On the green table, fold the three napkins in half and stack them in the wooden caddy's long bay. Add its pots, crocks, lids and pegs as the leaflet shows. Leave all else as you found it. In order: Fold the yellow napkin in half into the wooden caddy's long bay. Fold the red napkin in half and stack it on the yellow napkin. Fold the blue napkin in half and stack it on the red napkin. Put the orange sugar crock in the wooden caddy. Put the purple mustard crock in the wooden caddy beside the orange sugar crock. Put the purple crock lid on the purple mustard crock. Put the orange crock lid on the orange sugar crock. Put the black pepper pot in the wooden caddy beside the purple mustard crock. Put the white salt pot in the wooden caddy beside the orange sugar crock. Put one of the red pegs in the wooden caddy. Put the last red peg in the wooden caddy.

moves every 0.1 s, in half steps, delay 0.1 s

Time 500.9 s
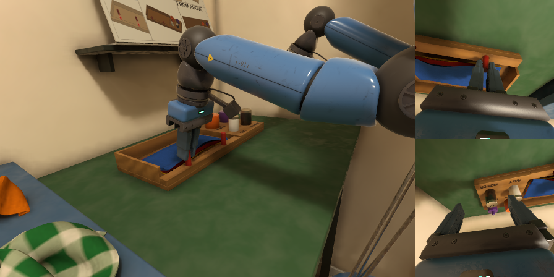C519 R552529432459586531440500420092e641510379 L485550367479597516439500421013e556510307

L500520500
L500522500
hold
hold
L500520500
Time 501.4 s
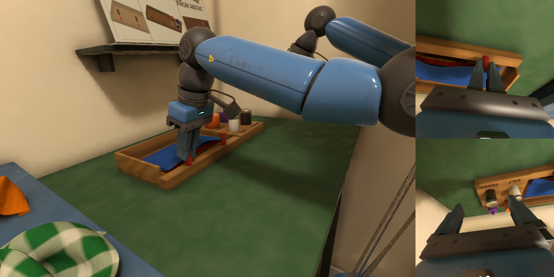C519 R553529432459586531440500420092e641510379 L485550367479596516439500420013e556510307

L500518500
L500514500
L500510500
L500506500
L500502500
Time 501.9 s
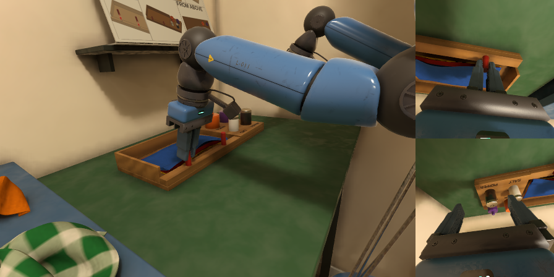C519 R552529432459586531440500420092e641510379 L485550367479597516439500421013e556510307

L500498500
hold
L500496500
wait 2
L501498498
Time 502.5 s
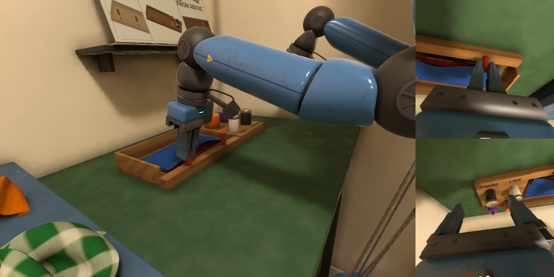C519 R552529432459586531440500420092e641510379 L485550367480597515439500421013e556510307

L501500498500500500517
hold
hold
hold
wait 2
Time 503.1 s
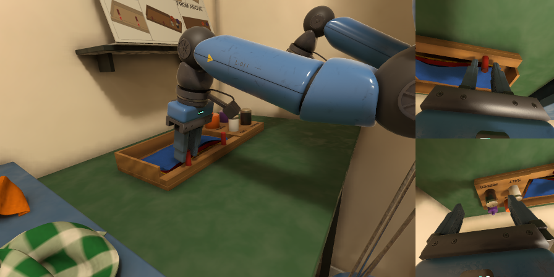C519 R552529432459586531440500420092e641510379 L485550367480597515439500421030e556510307

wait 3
L500496500
L503490499
L504482498500500500506
L505472496502500501500
L507462495503500502521
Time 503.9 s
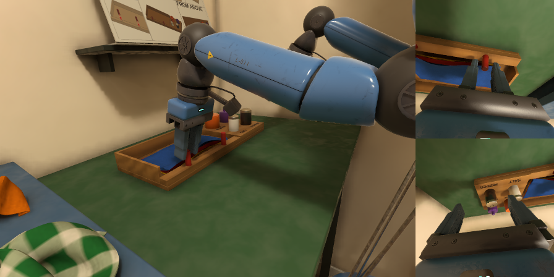C519 R552529432459586531440500420092e641510379 L485548367480597515439500421030e556510307

L509452492505500507500
L511448488507500511533
L517452475511500513500
L518458464512500516523
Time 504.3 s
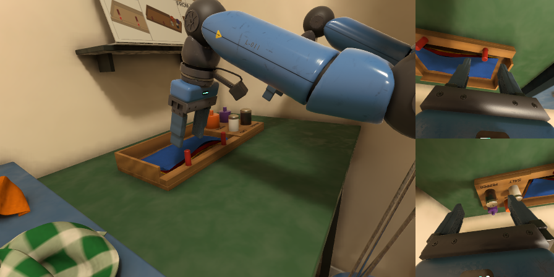C519 R552529432459586531440500420092e641510379 L488537364473594520439500421072e561511303

L518466455512500516500
L516474452512500516507
L513484461509500512500
L509492475507500508500
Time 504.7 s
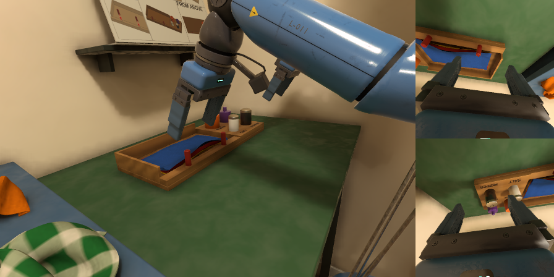C519 R552529432459586531440500420092e641510379 L491530354463588529439500421094e573511294

L504496489
hold
hold
hold
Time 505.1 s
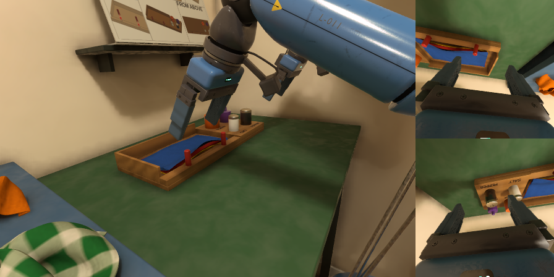C519 R552529432459586531440500420092e641510379 L492529352460587531439500421094e575510292

hold
hold
hold
hold
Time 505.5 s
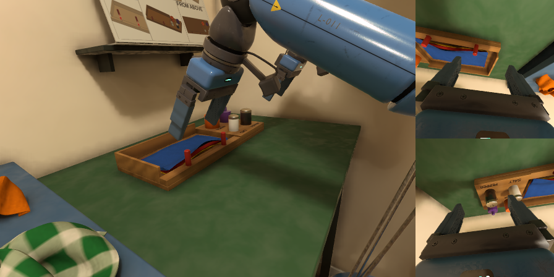C519 R552529432459586531440500420092e641510379 L492529352460587531439500421094e575510292

hold
hold
hold
hold
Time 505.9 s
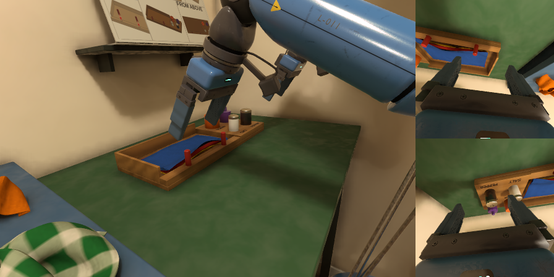C519 R552529432459586531440500420092e641510379 L492529352461587531439500421094e575510292

done
